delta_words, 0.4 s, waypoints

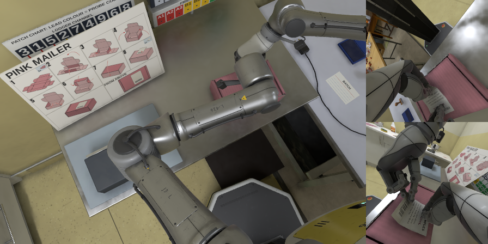R 213 889 417, 7 97 -23, -93 -1 -36, 0, tips 18 44 133, 19 55 136, 7 47 73, -11 44 65. L 227 878 357, 10 79 61, -46 -51 73, 0, tips 18 -46 134, 19 -58 136, 7 -49 67, -11 -46 61. Base. Camera 975, 0 96 28, 100 0 0

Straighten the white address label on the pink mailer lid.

R down 11 near 1 tipaway 0t501512496i502487495m500500500r500501499 L left 5 up 1 near 3 tipaway 2 ccw 5 tipright 7 open 1t500503500i498498499m500500500r500500500 B500500500
